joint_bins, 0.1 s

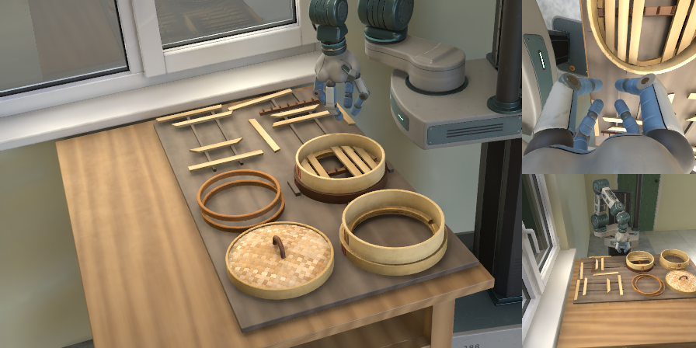R joints 53 -100 2 132 -6 51 84, 316 70 123, -11 -2 -99, 84 -54 -8, 37, tips 0 -28 157, 28 0 158, 0 28 157, -28 0 158. Torso joints 582. Base. Camera 621 1754 1045, -4 -84 -54, -99 11 -8

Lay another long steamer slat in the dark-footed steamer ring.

153 118 122 135 134 124 109 59 128 128 128 128 128 128 128 128 128 128 128 128 128 128 128 128
